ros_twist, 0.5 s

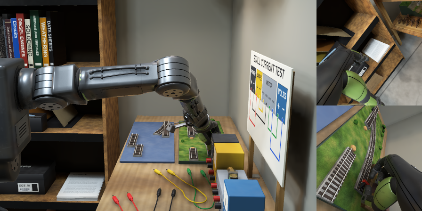R 329 -726 38, 1 -44 -90, 98 -15 9, 7, tips 18 31 106, 18 63 108, 7 44 73, -10 41 64, -21 38 58. L 452 28 109, 0 1 -100, -87 49 1, 96, tips 15 12 123, 21 -106 124, 4 -106 125, -12 -107 122, -28 -104 102. Base. Camera -908 -428 509, 97 -8 -24, -8 -100 0

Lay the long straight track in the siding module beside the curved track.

right_twist: {linear: {x: 0.073, y: 0.116, z: 0.069}, angular: {x: 0.17, y: -0.01, z: -0.58}}
right_gripper: {position: 0.007}
right_thumb: {thumb_x: 0.000, thumb_y: 0.000, thumb_z: 0.000}
right_index: {index_x: 0.000, index_y: 0.000, index_z: 0.000}
right_middle: {middle_x: 0.000, middle_y: -0.001, middle_z: 0.002}
right_ring: {ring_x: 0.000, ring_y: -0.002, ring_z: 0.001}
right_little: {little_x: -0.001, little_y: 0.001, little_z: 0.002}
left_twist: {linear: {x: -0.001, y: 0.000, z: 0.000}, angular: {x: 0.00, y: 0.00, z: 0.00}}
left_gripper: {position: 0.096}
left_thumb: {thumb_x: 0.000, thumb_y: 0.000, thumb_z: 0.000}
left_index: {index_x: 0.000, index_y: 0.000, index_z: 0.000}
left_middle: {middle_x: 0.000, middle_y: 0.000, middle_z: 0.000}
left_ring: {ring_x: 0.000, ring_y: 0.000, ring_z: 0.000}
left_little: {little_x: 0.000, little_y: 0.000, little_z: 0.000}
cmd_vel: {linear: {x: 0.000, y: 0.000}, angular: {z: 0.000}}
